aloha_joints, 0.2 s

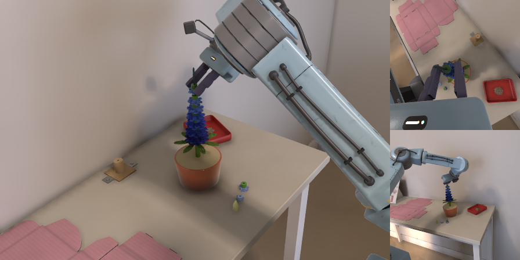R joints -9 50 -64 87 38 131 4, 622 -114 257, 32 70 -64, 91 -41 1, 28. Torso joints 429. Camera 64 521 665, 56 -64 -53, -77 -64 -4
[-0.155, 0.864, -1.112, 1.514, 0.664, 2.282, 0.075, 0.39, 0.429]

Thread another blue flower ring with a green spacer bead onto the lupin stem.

[-0.159, 0.872, -1.112, 1.526, 0.677, 2.271, 0.070, 0.33, 0.429]
